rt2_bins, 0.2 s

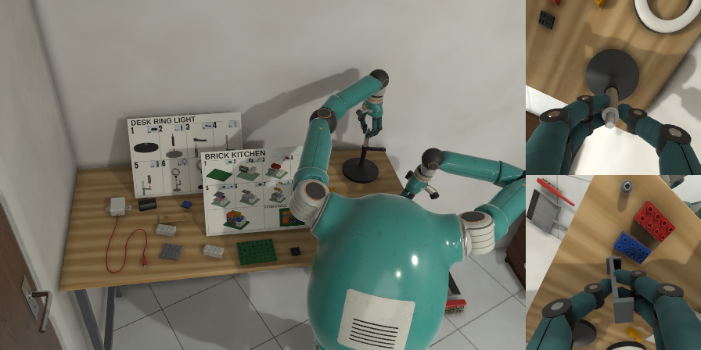R 379 -81 109, 9 18 -98, -86 51 2, 0, tips 0 -8 145, 12 8 146, -12 8 146. L 640 87 201, 0 0 -100, 68 74 0, 7, tips 0 12 145, 12 -11 146, -12 -12 147. Base. Camera -1043 156 1416, 73 15 -67, 22 -97 3

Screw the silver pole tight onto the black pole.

0 128 128 128 128 128 128 255 128 128 128 128 128 128 128 128 128 129 127 128 128 128 43 255 128 128 128 128 128 128 128 128 128 128 128 128
